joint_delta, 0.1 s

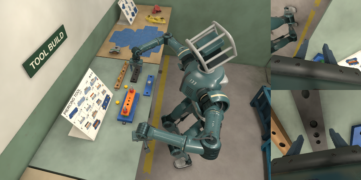R joints 78 79 -85 102 -93 84 133, 409 -432 36, 0 0 -100, -94 35 0, 76. L joints 121 59 -123 95 -61 77 -67, 469 296 142, -2 -26 -97, 100 -8 0, 42. Torso joints 376. Base. Camera 553 790 1122, -7 -67 -74, -99 12 -2

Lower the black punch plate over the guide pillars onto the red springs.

R485497494496493480500500 B500500500
